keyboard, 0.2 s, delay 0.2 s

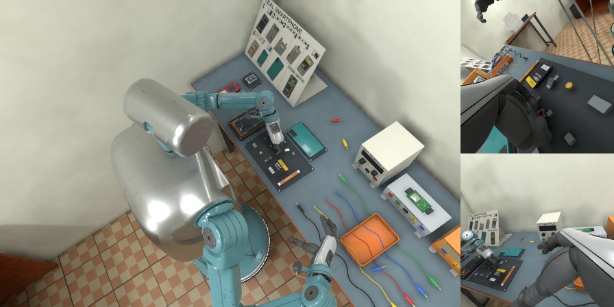R 67 998 215, -43 57 69, 85 0 53, 96, tips 15 -12 123, 21 106 124, 4 106 125. L -14 1221 622, 3 100 -7, -37 7 93, 10, tips 18 -29 107, 18 -65 108, 7 -43 74. Base. Camera 1224, -16 88 44, 98 17 0

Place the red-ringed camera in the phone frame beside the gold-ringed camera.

L> f1 x1
